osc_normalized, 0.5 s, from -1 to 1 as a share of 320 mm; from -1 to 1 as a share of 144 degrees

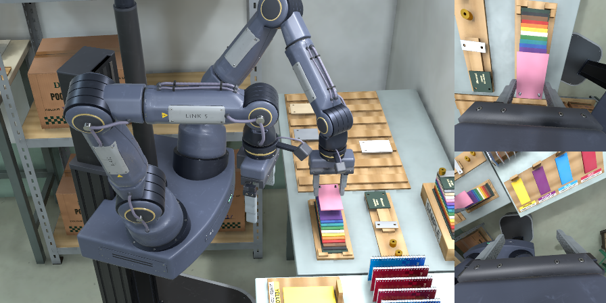R 358 -226 313, 0 0 -100, 0 -100 0, 110. L 440 113 72, 0 -1 -100, -94 -33 0, 57. Base. Camera 651 -1148 1170, -29 74 -61, 94 34 -4

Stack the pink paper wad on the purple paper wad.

[0.000, 0.000, 0.000, 0.000, 0.000, 0.000, -1.00, -0.001, 0.000, -0.066, 0.000, 0.001, 0.000, -0.30, 0.000, 0.000, 0.000]
